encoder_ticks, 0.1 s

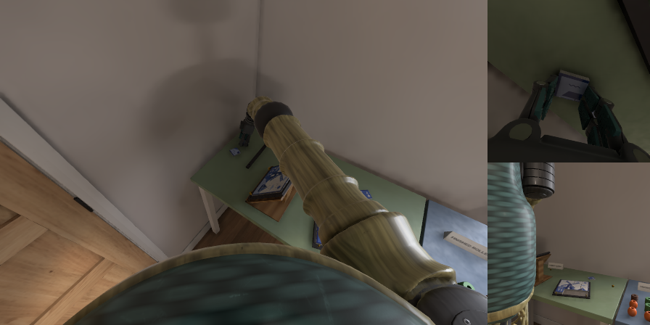R joints 84 -9 -23 32 46 -55 82, 1000 -117 30, 4 26 -97, -99 14 0, 49. Torso joints 820. Camera 127 -10 883, 63 -8 -77, -12 -99 0
3008,1947,1786,2417,2569,1417,2981,49,820

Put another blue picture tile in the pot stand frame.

3035,1936,1773,2459,2594,1415,2950,43,820
